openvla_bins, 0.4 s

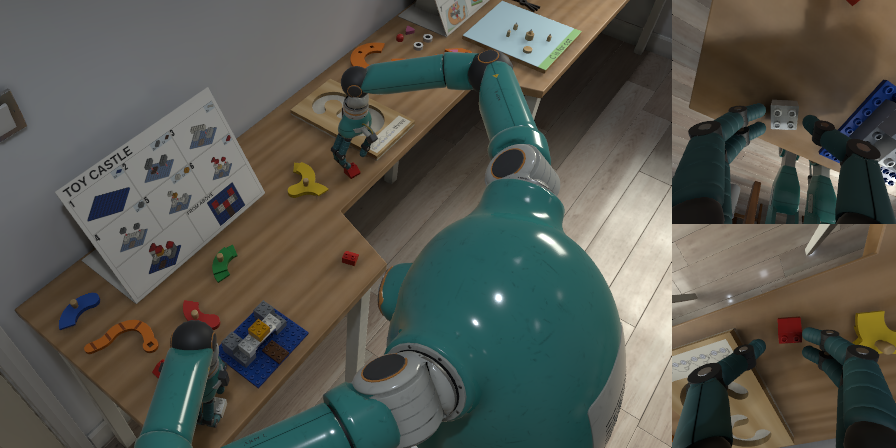R 46 -172 1630, 0 64 77, -80 45 -38, 40, tips 0 -29 145, 12 28 147, -12 28 147. L -233 343 1226, 0 64 77, 20 -75 62, 41, tips 0 30 145, 12 -28 146, -12 -28 146. Base. Camera 1195, 1 -64 -77

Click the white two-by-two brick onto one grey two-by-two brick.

128 128 128 128 128 128 82 128 128 128 128 128 128 128 128 128 128 134 135 128 128 128 82 128 128 128 128 128 128 128 128 128 128 128 128
